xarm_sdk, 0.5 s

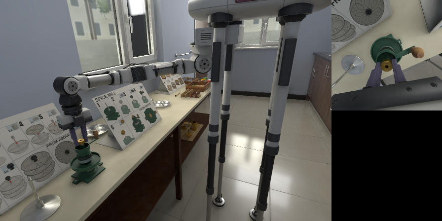R 533 615 159, -1 0 -100, -26 -97 0, 27. Base. Camera -82 1015 515, 45 -82 -36, -88 -46 -6
arm.set_servo_cartesian([533.2, 615.0, 159.2, -180.0, 0.4, -14.9])
arm.set_gripper_position(206)
base.move(0.0, 0.0, 0.0)

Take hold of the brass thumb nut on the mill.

arm.set_servo_cartesian([533.4, 615.1, 159.1, -180.6, 0.2, -78.2])
arm.set_gripper_position(0)
base.move(-0.1, -0.2, 0.0)
